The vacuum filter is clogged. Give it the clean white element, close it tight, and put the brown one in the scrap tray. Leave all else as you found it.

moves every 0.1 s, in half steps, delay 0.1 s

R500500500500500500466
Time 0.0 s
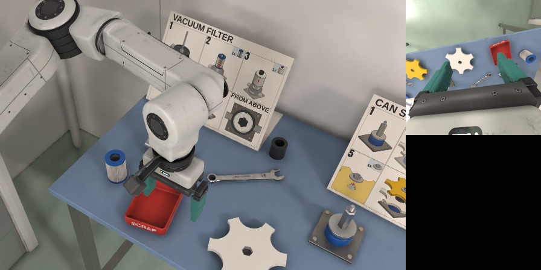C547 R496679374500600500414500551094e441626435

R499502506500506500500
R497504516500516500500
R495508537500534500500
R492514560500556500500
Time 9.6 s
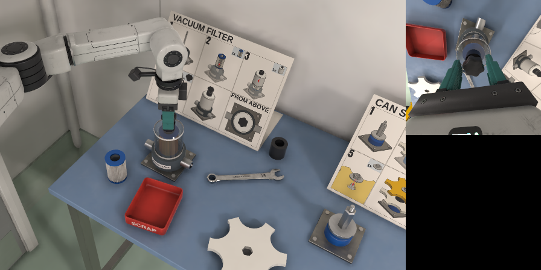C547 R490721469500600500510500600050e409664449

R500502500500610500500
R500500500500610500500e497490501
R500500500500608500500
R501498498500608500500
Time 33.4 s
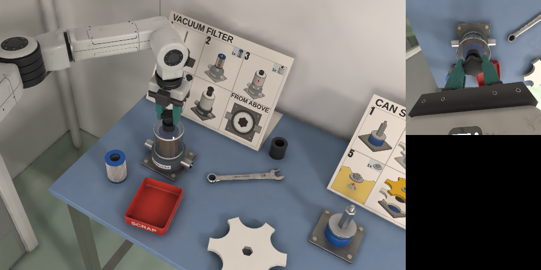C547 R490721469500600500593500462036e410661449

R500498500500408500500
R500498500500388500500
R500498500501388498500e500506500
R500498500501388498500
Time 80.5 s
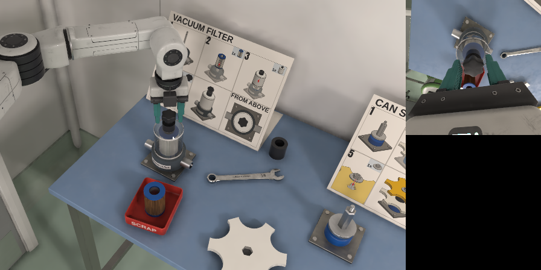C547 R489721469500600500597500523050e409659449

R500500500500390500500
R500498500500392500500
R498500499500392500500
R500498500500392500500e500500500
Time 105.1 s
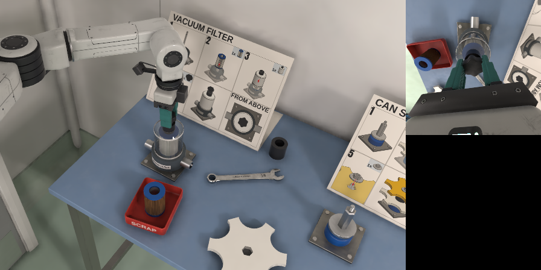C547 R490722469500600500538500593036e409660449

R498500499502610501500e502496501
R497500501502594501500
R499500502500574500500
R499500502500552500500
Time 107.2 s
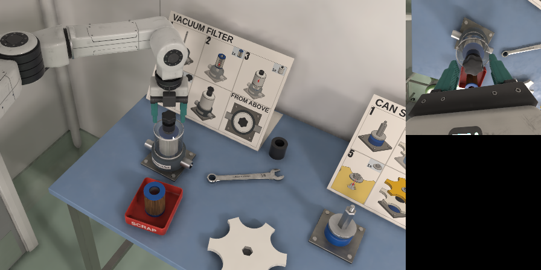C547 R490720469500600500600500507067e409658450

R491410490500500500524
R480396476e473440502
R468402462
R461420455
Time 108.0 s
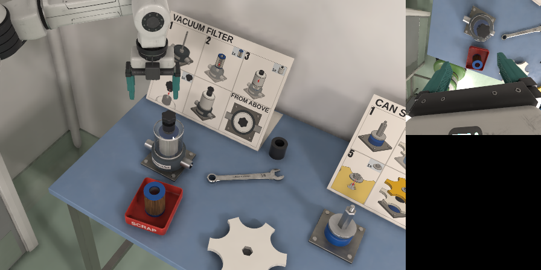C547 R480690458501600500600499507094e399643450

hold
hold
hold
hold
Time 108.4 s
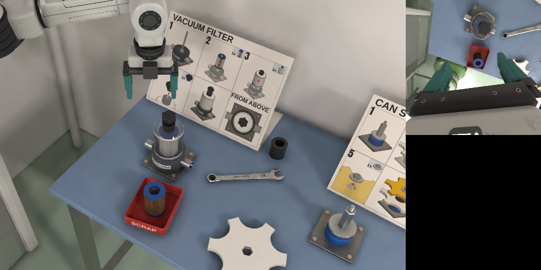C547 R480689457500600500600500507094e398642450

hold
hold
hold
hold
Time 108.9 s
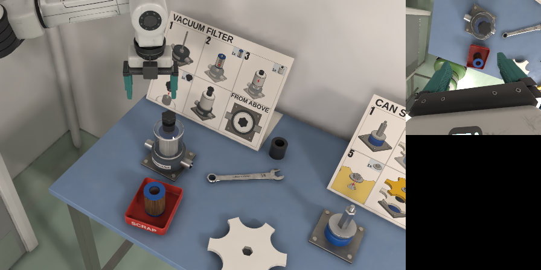C547 R480689458500600500600500507094e398642450

hold
hold
hold
hold
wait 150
done
